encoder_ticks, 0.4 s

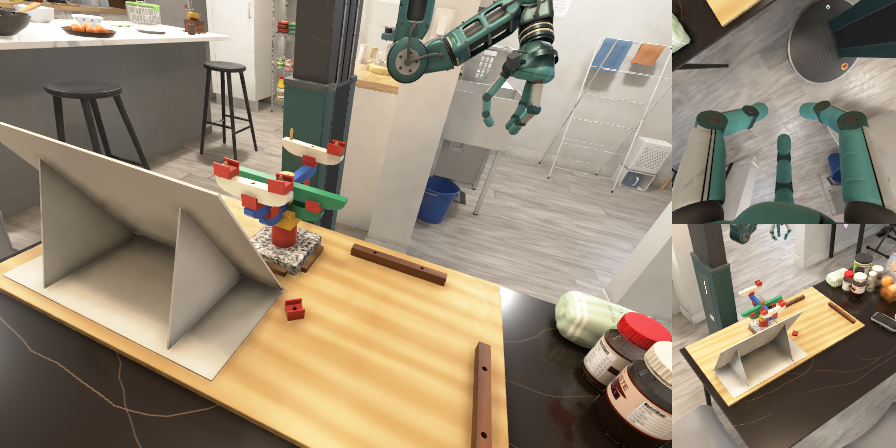R joints -12 -6 136 -43 -110 -133, 325 -24 284, -4 -5 -100, -52 85 -2, 44, tips 0 -31 152, 26 15 152, -26 15 152. Torso joints 831. Base. Camera 210 -849 444, -23 81 -54, 93 35 12
1907,1980,3591,1561,795,537,44,0,-31,152,26,15,152,-26,15,152,831,0,0,2048

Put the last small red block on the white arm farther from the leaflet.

1912,1980,3591,1564,798,534,44,0,-31,152,26,16,152,-26,15,153,831,13,0,1995
